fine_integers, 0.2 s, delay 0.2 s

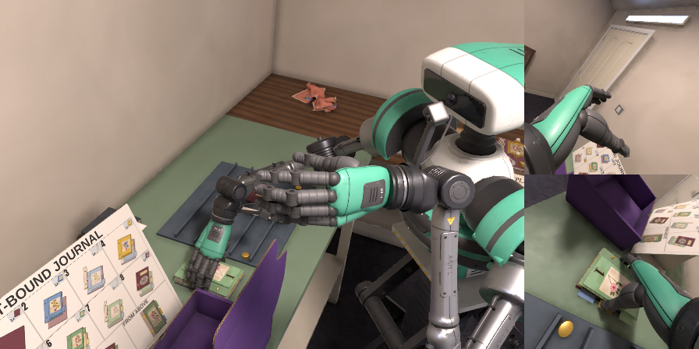R 489 -241 23, -6 -17 -98, 62 76 -17, 96, tips 14 21 127, 21 132 105, 5 131 108, -13 131 104, -30 124 84. L 500 179 610, 73 -67 -11, -68 -70 -22, 96, tips 15 12 123, 21 -106 124, 4 -106 125, -13 -107 122, -28 -104 102. Base. Camera 708 705 979, -27 -79 -56, -96 28 6
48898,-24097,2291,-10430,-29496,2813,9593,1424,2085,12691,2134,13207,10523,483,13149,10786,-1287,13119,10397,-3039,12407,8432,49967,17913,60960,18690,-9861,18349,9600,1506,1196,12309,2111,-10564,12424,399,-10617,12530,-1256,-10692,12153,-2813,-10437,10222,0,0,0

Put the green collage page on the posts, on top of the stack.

49111,-24253,2261,-10426,-29492,2833,8103,1450,2277,12691,2147,13106,10624,481,13025,10859,-1288,13103,10408,-3076,12396,8486,49967,17895,60966,18690,-9863,18350,9600,1504,1195,12310,2112,-10563,12425,399,-10616,12531,-1257,-10692,12153,-2813,-10436,10223,-1,1,-1
